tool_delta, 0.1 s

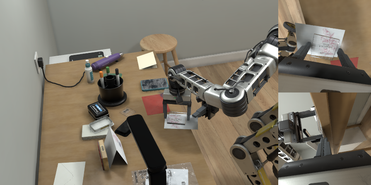R 182 998 1246, -71 0 -71, 0 100 0, 0. L 101 979 1227, -2 100 -6, -98 0 21, 87. Camera 998, -4 57 82, 100 6 0

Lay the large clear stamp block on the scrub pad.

R500500500500500500501 L500500502500500500496
